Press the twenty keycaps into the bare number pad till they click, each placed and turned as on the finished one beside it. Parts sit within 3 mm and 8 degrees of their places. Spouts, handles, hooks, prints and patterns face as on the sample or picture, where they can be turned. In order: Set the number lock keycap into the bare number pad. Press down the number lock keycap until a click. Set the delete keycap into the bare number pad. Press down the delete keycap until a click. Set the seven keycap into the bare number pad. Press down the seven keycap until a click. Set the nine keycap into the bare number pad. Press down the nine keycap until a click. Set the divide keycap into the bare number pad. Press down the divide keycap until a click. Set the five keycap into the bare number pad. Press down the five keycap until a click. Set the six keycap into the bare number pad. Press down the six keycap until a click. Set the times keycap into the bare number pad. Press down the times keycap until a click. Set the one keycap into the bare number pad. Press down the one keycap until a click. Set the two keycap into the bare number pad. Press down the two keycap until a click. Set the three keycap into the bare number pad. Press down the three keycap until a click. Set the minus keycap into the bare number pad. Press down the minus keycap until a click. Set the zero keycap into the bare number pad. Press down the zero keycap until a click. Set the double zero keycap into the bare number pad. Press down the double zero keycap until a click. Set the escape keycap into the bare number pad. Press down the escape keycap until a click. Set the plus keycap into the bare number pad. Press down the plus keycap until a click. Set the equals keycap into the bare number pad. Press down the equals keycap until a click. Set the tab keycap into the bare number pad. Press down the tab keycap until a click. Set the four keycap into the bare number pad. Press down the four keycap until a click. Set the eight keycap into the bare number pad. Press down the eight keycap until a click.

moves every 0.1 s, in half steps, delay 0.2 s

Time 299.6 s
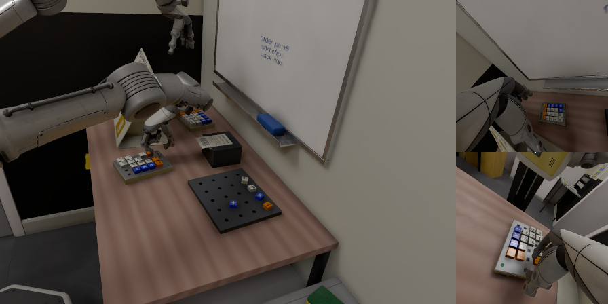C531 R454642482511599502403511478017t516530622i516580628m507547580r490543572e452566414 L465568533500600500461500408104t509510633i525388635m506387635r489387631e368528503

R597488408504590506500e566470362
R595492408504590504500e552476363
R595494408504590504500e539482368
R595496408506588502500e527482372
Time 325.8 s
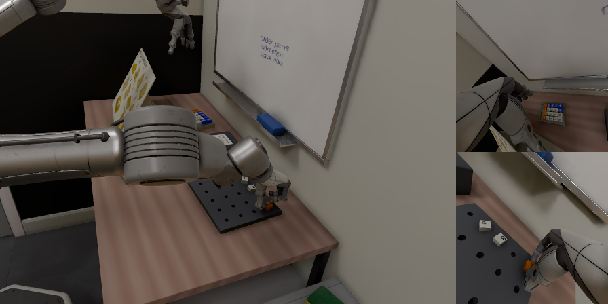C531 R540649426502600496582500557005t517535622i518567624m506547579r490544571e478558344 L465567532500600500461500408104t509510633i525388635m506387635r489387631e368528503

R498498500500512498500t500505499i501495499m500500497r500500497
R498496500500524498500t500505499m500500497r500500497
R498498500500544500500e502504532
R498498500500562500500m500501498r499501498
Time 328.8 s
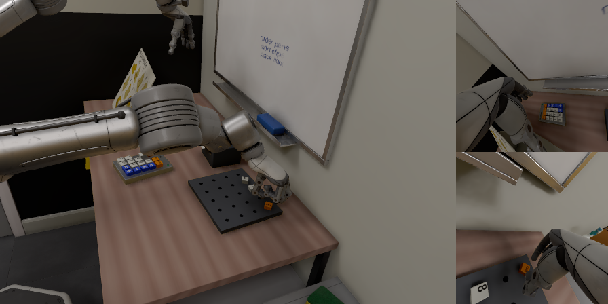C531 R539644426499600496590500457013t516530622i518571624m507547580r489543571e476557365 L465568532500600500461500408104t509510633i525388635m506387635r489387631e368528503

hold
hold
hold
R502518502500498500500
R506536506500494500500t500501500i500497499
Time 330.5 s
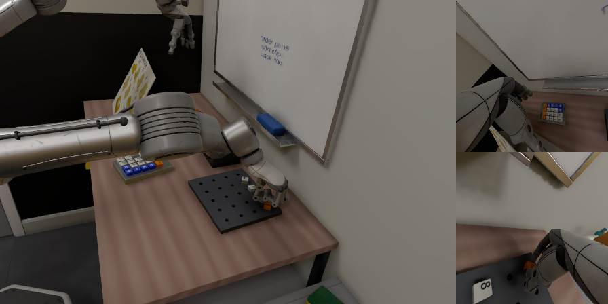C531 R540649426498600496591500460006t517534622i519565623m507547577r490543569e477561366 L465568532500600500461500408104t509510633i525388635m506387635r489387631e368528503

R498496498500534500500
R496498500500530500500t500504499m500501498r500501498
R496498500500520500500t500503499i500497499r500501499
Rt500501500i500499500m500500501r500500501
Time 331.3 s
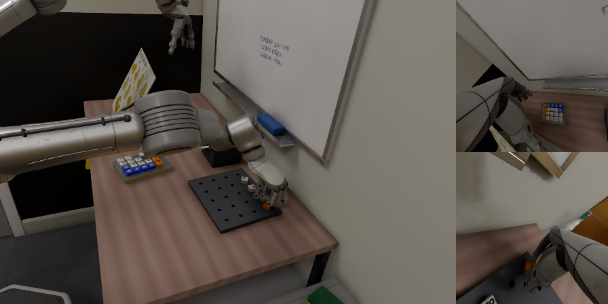C531 R540649426497600497578500438006t517534622i518565623m507547574r489544565e475563373 L465568532500600500461500408104t509510633i525388635m506387635r489387631e368528504

Rt499496500i499505500m500500502r500500502
Rt499498500m500500504r500500504
Rm500500505r500500504
Rr500500503
hold
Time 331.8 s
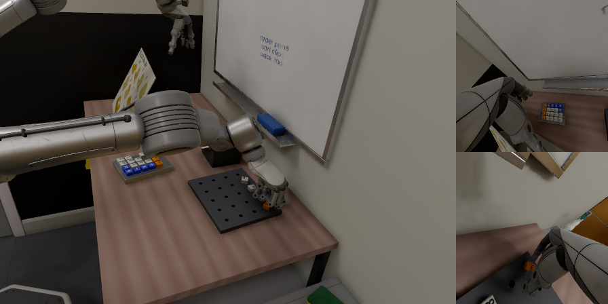C531 R540649426497600497578500438012t516531622i518571624m507547577r489544568e475563373 L465568533500600500461500408104t509510633i525388635m506387635r489387631e368528504

Rm500500501r500500501
hold
Rr500500501
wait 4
R498498498
hold
hold
hold
R498480498
R496464498
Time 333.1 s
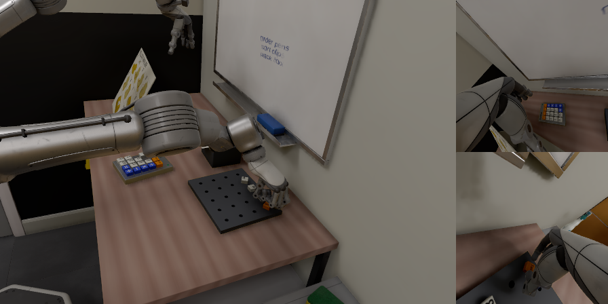C531 R540649426497600497578500438013t516531622i518571624m507547580r489544571e475563373 L465568532500600500461500408104t509510633i525388635m506387635r489387631e368528504

R492462495
R490472495
R494484498
hold
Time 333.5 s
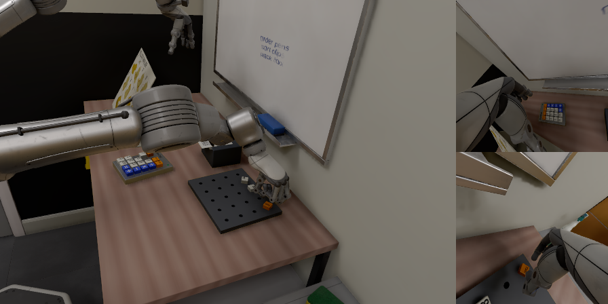C531 R539643425497600497578500438013t516531622i518571624m507547580r489544571e475560371 L465568532500600500461500408104t509510633i525388635m506387635r489387631e368528504

hold
hold
hold
R500518502
R502538504t500502500i500498500
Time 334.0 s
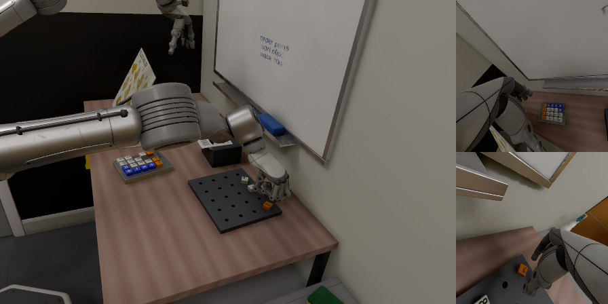C531 R539642425497600497578500438013t516531622i518571624m507547580r489544571e475559371 L465568533500600500461500408104t509510633i525388635m506387635r489387631e368528503

R500536504t501505500i501495500e500532526
R498520502t501505500e499518520
Rt501505500i501495500
Rt500502500i500495500
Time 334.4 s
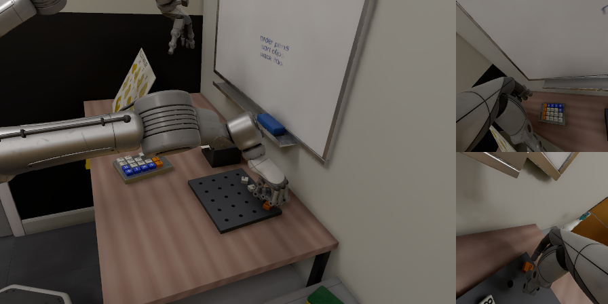C531 R540648426497600497578500438010t517533622i518569624m507547580r489544571e475563373 L465568533500600500461500408104t509510633i525388635m506387635r489387631e368528503

R498498498t500502499i500498499r500500499
Rt500504498i500497498m500500497r500500497
hold
Rt501505499i501496499m500500496r500500497
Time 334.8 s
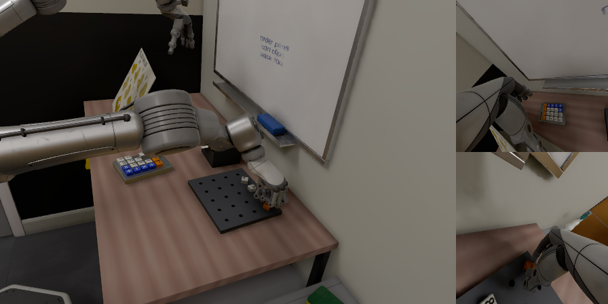C531 R540649426497600497578500438005t517535623i518566624m507547580r489544571e475563373 L465567532500600500461500408104t509510633i525388635m506387635r489387631e368528503

Rm500500497r500500497
R498492500m500500497r500500497
R498482500m500500497r500501497
R496466500
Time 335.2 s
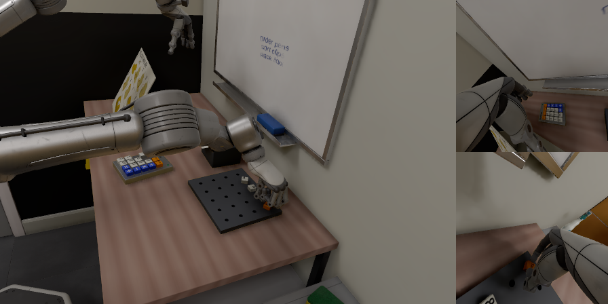C531 R540649426497600497578500438005t517536622i519566624m507547575r489544567e475563373 L465568532500600500461500408104t509510633i525388635m506387635r489387631e368528503

R490452503500494500500
R462446521500470498500
R429448541500442498500e497444464
R400460555500420498500e495444454
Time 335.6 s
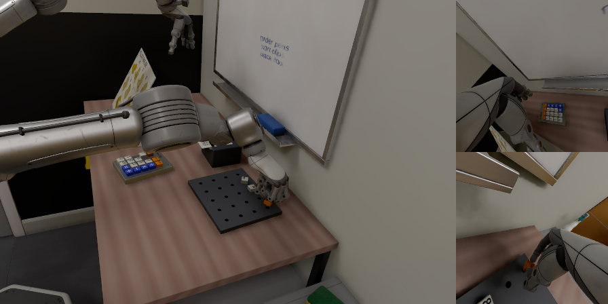C531 R539643427497600497579500439005t517536622i519566624m507547572r489545564e475559372 L465568533500600500461500408104t509510633i525388635m506387635r489387631e368528503

R387474562502408500500e497460454
R383486566502402500500e499476458
R383492568502400500500e502492466
R381496568504400502500e502496474
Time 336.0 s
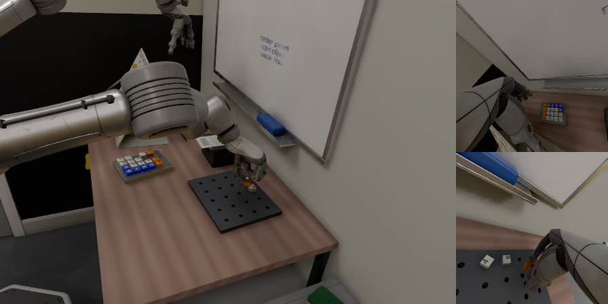C531 R521635437501600496599499487005t517536622i519566624m507547572r489545564e474548362 L465567532500600500461500408104t509510633i525388635m506387635r489387631e368528503

R379498568504400504500
R381500568504400502500
R383504568504400502500e501506510
R383506566504400504500e496496532
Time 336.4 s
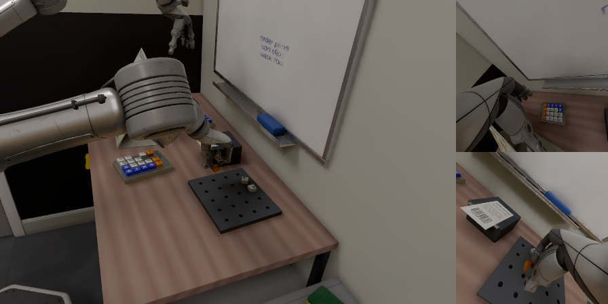C531 R497634451503600499583498555005t517536622i519566624m507547572r489545564e474545356 L465568532500600500461500408104t509510633i525388635m506387635r489387631e368528503

R381506568502400504500e486482555
R383510566502402504500e470462588
R383512568504404506500e428418639
R397512563504414504500e381396682
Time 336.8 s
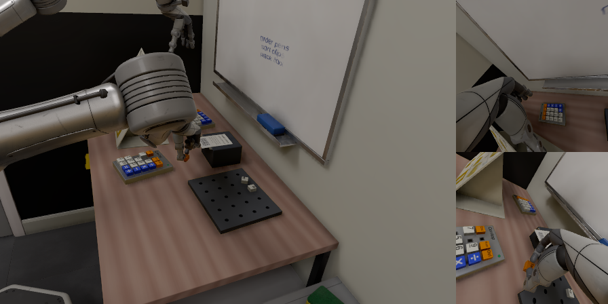C531 R473635465502600501526499596005t517536622i519566624m507547572r489545564e473544362 L465568532500600500461500408104t509510633i525388635m506387635r489387631e368528503

R416510556504426502500e374428676
R441510536502446500500e420480615
R463516515500466502500e472518558
R484512505500486502500e498522522
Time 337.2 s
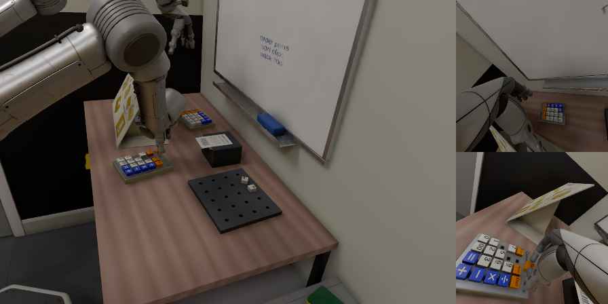C531 R451638479498600503465497593005t517536622i519566624m507547572r489545564e454527392 L465568533500600500461500408104t509510633i525388635m506387635r489387631e368528503

Re503516510
R498498498500500500500i500495498r500500499
hold
hold
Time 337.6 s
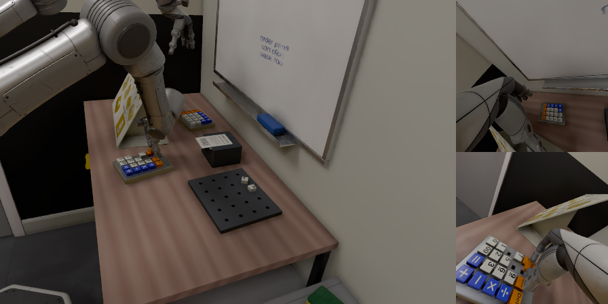C531 R447641481497600502451497587005t517536622i519566624m507547572r489545564e451529399 L465568532500600500461500408104t509510633i525388635m506387635r489387631e368528503

hold
hold
hold
hold
R498512498496498502500e497516518
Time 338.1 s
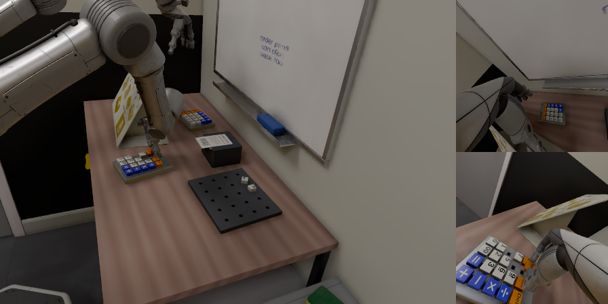C531 R446641481497600502451497587005t517536622i518566624m507547572r489545563e451529399 L465568533500600500461500408104t509510633i525388635m506387635r489387631e368528503

R498526498492496503500e496526526
R500526498e503530520
R500516498498500502500e510524507
R498508498e512522503
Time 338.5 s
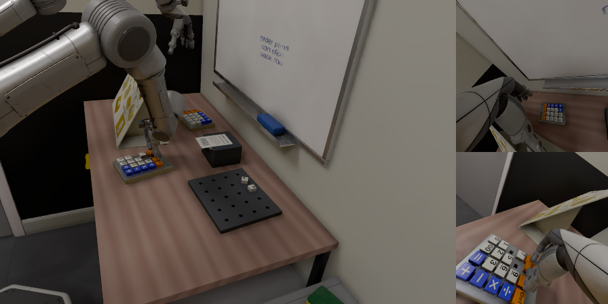C531 R446644481496600498449500586005t517536622i518566624m507547572r489545563e450531401 L465568533500600500461500408104t509510633i525388635m506387635r489387631e368528503

R498506498500500500500e512520499
R500504498
hold
hold
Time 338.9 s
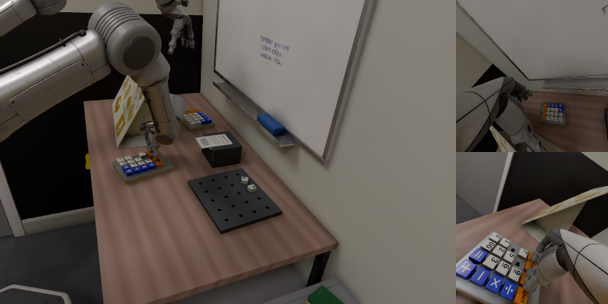C531 R446646481495600498449500586005t517536623i518566624m507547572r489545563e452535400 L465568533500600500461500408104t509510633i525388635m506387635r489387631e368528503

hold
R498500498t500502500i501497499
Rt500499500i500499500e506512502
Ri500501500
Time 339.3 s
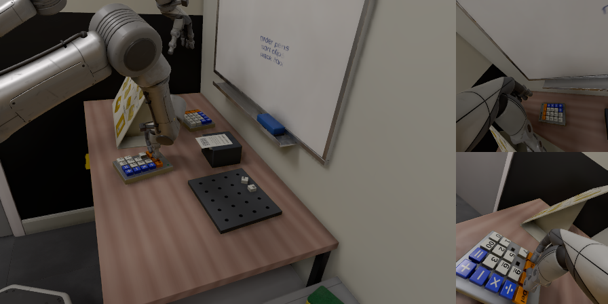C531 R446647481495600498449500586005t517536623i518566624m507547572r489545563e453535400 L465568533500600500461500408104t509510633i525388635m506387635r489387631e368528503

R498496498e508510499
R498492498t500499500i500503500e504506498
R500488496t500497500i500503500m500500502r500500502
R505486492496500494500t499495500i499504500m500500505r500499504
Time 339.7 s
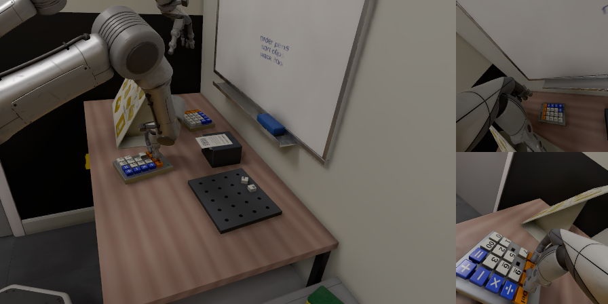C531 R446646481495600498449500586006t517535623i518567624m507547572r489545563e454536399 L465568533500600500461500408104t509510633i525388635m506387635r489387631e368528503

R509484489491500489500m500500506r500499506
R511492487489500485500m500500505r500499505
R511500487489500485500e483492517
R507512490r500500502
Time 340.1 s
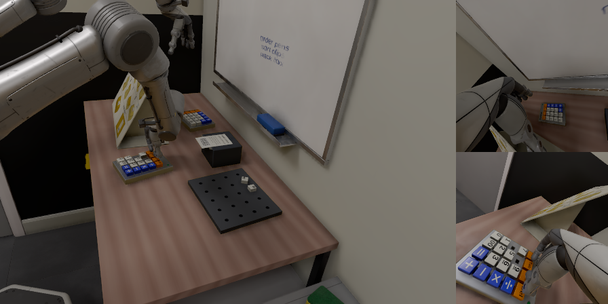C531 R448644480500600494449506586013t516530623i518571624m507547578r490544569e451532400 L465568533500600500461500408104t509510633i525388635m506387635r489387631e368528503

R504520494
R500526496m499500501
R500528496
R498526496498500498500m500500501
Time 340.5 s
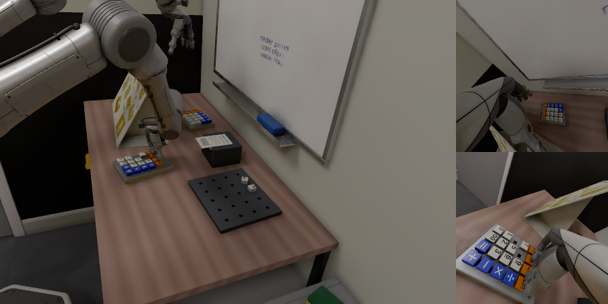C531 R450646478506599490450511586012t516530623i518569622m507547579r489543571e450532402 L465568533500600500461500408104t509510633i525388635m506387635r489387631e368528503

Ri499506504
Rt500501500i498507505
Ri498508506
R500518494t500502500i498509506
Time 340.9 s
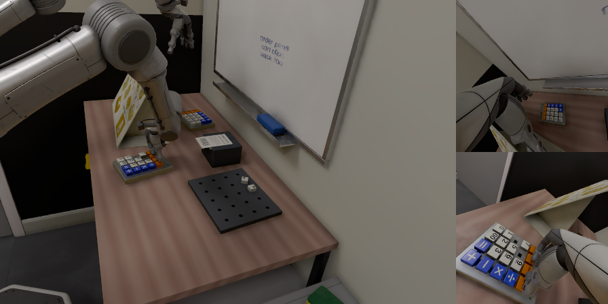C531 R449647479506599490450512586012t516529622i519567620m507547580r489543571e451533402 L465567532500600500461500408104t509510633i525388635m506387635r489387631e368528503

R503498492498500500500i498510507
R511478485498502500500i497511507
R538468469502512500500i498511506e517482463
R570468449504524500500e539488433
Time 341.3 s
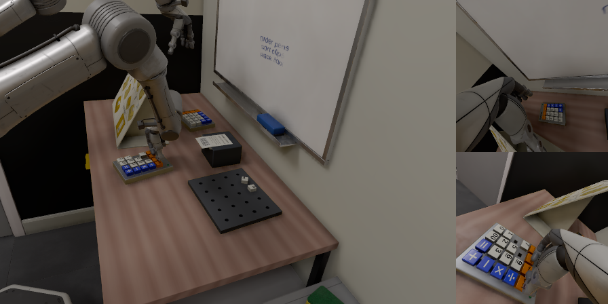C531 R450646478506599490450512586012t516531622i518570624m507547580r489543571e450533402 L465568533500600500461500408104t509510633i525388635m506387635r489387631e368528503

R595472436504530500500i501496498e552500417
R611480436506534498500t500499500i501493496e554512416
R620488444506536498500e549522423
R622492450506538498500e540528437
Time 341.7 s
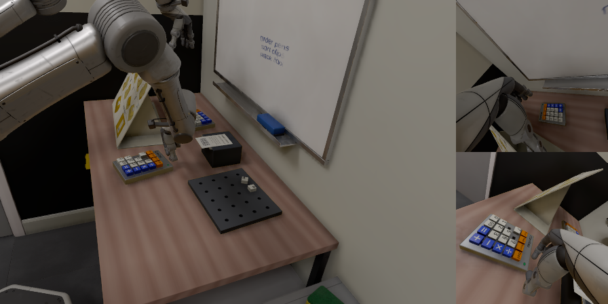C531 R466640468504600492465509593014t516531622i517575626m507547580r489543571e457529389 L465567533500600500461500408104t509510633i525388635m506387635r489387631e368528503

R625494459506538498500e534532450
R627496467506538498500e531538464
R628500475504536498500e525544480
R626502483504536496500e523550494
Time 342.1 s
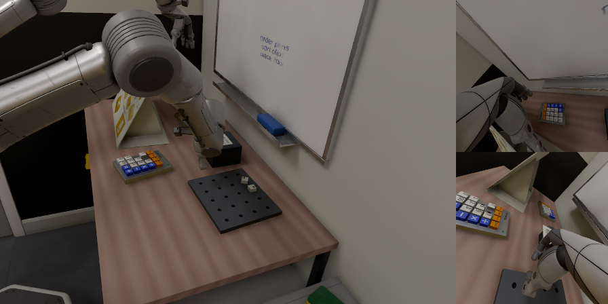C531 R492639458503600496492505600013t516530622i518572624m507547580r489543571e466534373 L465568533500600500461500408104t509510633i525388635m506387635r489387631e368528503

R615506492504534496500
R598508499504528496500
R566510505504518496500e513550515
R538510505502510496500e512544505
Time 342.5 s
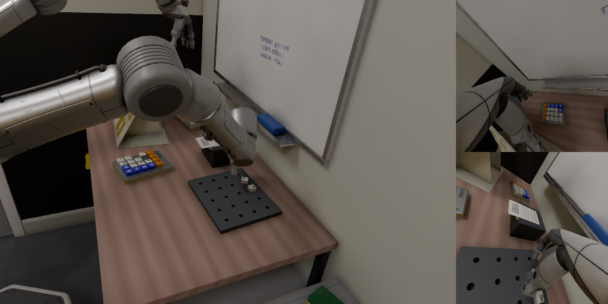C531 R518640455503600498517502598013t516530622i518572624m507547580r489543571e471542370 L465568532500600500461500408104t509510633i525388635m506387635r489387631e368528503

R514506503
R502500502500502498500
hold
hold
